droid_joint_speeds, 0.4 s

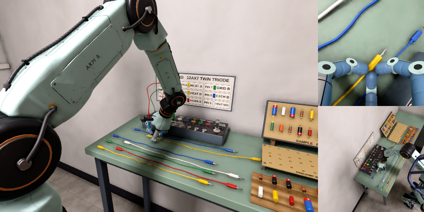R joints -5 39 99 44 41 -64, 482 168 6, -2 47 -88, 84 48 24, 9, tips 0 -13 132, 13 9 132, -7 5 133. Torso joints 231. Base. Camera -66 -344 428, 71 61 -34, 64 -76 -3

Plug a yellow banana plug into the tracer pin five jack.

[0.00, 0.00, 0.00, 0.00, 0.00, 0.00, 1.00, 0.000, 0.008, -0.004, -0.013, -0.007, -0.006, 0.008, -0.004, -0.009, 0.000, 0.000, 0.000, 0.000]
